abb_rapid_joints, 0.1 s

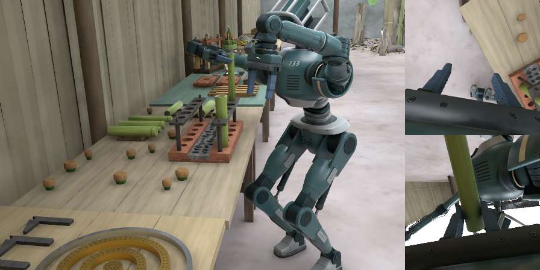R joints 118 79 -99 114 -4 88 -76, 263 -198 1093, -49 83 -26, -86 -51 -1, 31. L joints 124 38 -109 47 -73 99 10, 584 379 1074, 18 -2 -98, 3 -100 2, 77. Torso joints 262. Base. Camera 1429 1380 1350, -51 -81 -30, -84 54 -5
T_ROB_R: MoveAbsJ [117.7,78.8,-99.4,114.4,-3.8,87.9,-75.5], vmax, fine, tool0;
T_ROB_R: g_MoveTo 31.2;
T_ROB_L: MoveAbsJ [123.6,37.7,-109.1,47.3,-72.7,99.2,9.8], vmax, fine, tool0;
T_ROB_L: g_MoveTo 76.6;
Set_torso [261.7];
Set_base [0.0,0.0,0.0];

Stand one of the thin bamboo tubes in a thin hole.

T_ROB_R: MoveAbsJ [114.9,79.5,-100.7,115.7,-7.0,87.5,-78.5], vmax, fine, tool0;
T_ROB_R: g_MoveTo 0.1;
T_ROB_L: MoveAbsJ [123.5,37.2,-109.1,46.8,-72.7,99.4,9.6], vmax, fine, tool0;
Set_base [0.1,0.2,0.0];
